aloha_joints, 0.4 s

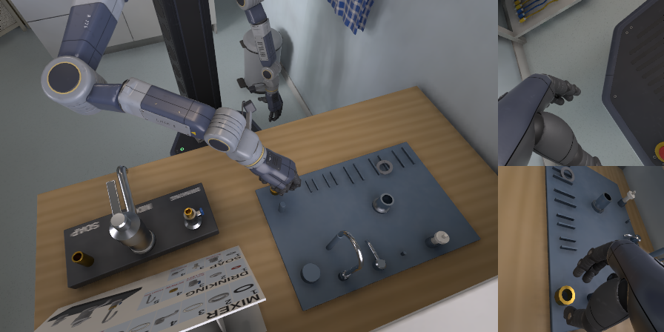R joints 40 67 -93 74 75 -45 -11, 580 -120 859, -1 0 -100, 72 70 0, 41, tips 15 19 124, 24 74 126, 6 75 125, -10 40 66, -22 39 60. L joints -11 -20 14 39 22 -13 -23, 82 240 435, -49 0 -87, -87 0 49, 96, tips 15 12 123, 21 -106 124, 4 -106 125, -13 -107 122, -28 -104 102. Torso joints 601. Base. Camera 812 -362 1505, -41 28 -86, 57 82 0
[-0.194, -0.344, 0.241, 0.685, 0.383, -0.227, -0.396, 1.00, 0.015, 0.012, 0.123, 0.021, -0.106, 0.124, 0.004, -0.106, 0.125, -0.013, -0.107, 0.122, -0.028, -0.104, 0.102, 0.691, 1.168, -1.615, 1.289, 1.311, -0.787, -0.192, 0.42, 0.015, 0.019, 0.124, 0.024, 0.074, 0.126, 0.006, 0.075, 0.125, -0.010, 0.040, 0.066, -0.022, 0.039, 0.060, 0.601, 0.000, 0.000, 0.000]

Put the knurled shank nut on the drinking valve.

[-0.197, -0.342, 0.243, 0.681, 0.386, -0.225, -0.398, 1.00, 0.015, 0.012, 0.123, 0.021, -0.106, 0.124, 0.004, -0.106, 0.125, -0.013, -0.107, 0.122, -0.028, -0.104, 0.102, 0.665, 1.117, -1.630, 1.204, 1.357, -0.740, -0.333, 0.42, 0.015, 0.019, 0.124, 0.024, 0.074, 0.126, 0.006, 0.075, 0.125, -0.010, 0.040, 0.066, -0.021, 0.039, 0.060, 0.602, 0.000, 0.000, 0.000]
